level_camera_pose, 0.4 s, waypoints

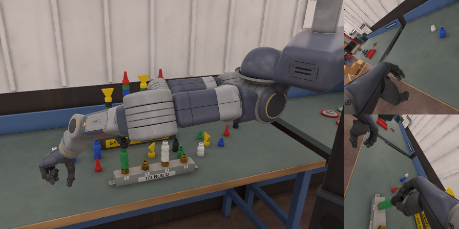R -161 524 971, -7 99 12, -98 -9 20, 12, tips 14 32 124, 24 58 126, 6 59 126, -10 42 56, -22 42 51. L -324 563 773, 0 100 0, 95 0 -32, 38, tips 14 -21 124, 24 -73 125, 6 -74 125, -10 -41 66, -21 -39 60. Base. Camera 1555, 1 40 92, 100 -2 0
R460631493493599512402491520012t500500500i500500500m500500500r500500500l500500500 L419641443500600500595500468038t500500500i500500500m500500500r500500500l500500500 B500500500

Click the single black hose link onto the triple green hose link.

R459631493493599514403490520000t503520493i498490496m500490496l501500500
